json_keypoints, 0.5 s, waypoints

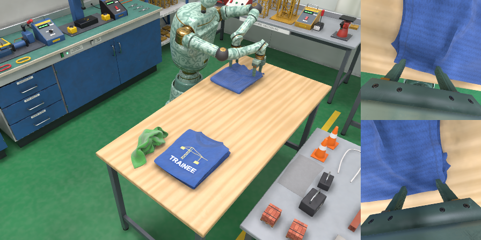R 594 -5 854, 1 0 -100, 14 99 0, 75. L 391 23 853, 1 0 -100, -13 -99 0, 75. Base. Camera 1237 -1895 2033, -44 62 -65, 82 57 -1
{"right": {"points": [592.9, -4.8, 973.8, 587.1, -52.0, 853.9, 599.9, 41.6, 853.6]}, "left": {"points": [390.1, 23.7, 973.3, 384.6, -23.8, 853.4, 396.9, 70.7, 853.3]}, "base": [0.0, 0.0, 0.000]}

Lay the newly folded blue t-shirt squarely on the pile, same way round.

{"right": {"points": [593.1, -4.7, 948.0, 587.3, -51.9, 828.2, 600.2, 41.8, 827.9]}, "left": {"points": [389.8, 24.2, 948.7, 384.3, -23.3, 828.8, 396.7, 71.2, 828.7]}, "base": [0.0, 0.1, 0.000]}
